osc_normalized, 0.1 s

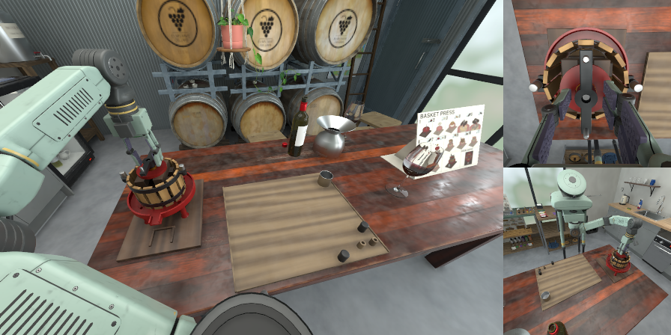R 656 321 240, 0 0 -100, 19 -98 0, 47. Base. Head 0 40. Camera 241 0 554, 77 0 -64, 0 -100 0

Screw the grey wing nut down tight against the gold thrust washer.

[0.000, 0.000, 0.000, 0.000, 0.000, 0.000, 0.66, 0.000, 0.000, 0.000, 0.000, 0.000]
